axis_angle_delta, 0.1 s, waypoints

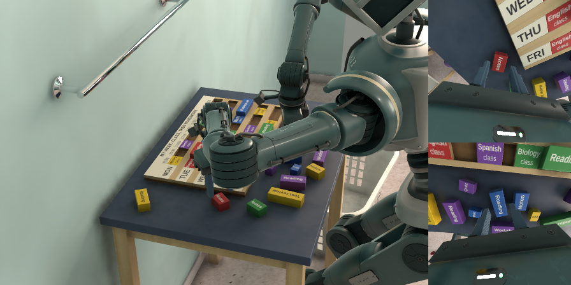R 294 13 55, -1 0 -100, 52 -85 0, 42. L 354 282 53, 0 -1 -100, -49 -87 1, 42. Base. Camera -343 1368 983, 47 -71 -52, -85 -53 -3

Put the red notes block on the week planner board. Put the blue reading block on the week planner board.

right position: 0.1 0.0 -0.2; rotation: 0.16 0.14 -0.98 1.0
left position: 0.1 -0.1 0.0; rotation: 0.33 0.11 0.94 0.4
base: 0.0 0.0 0.0
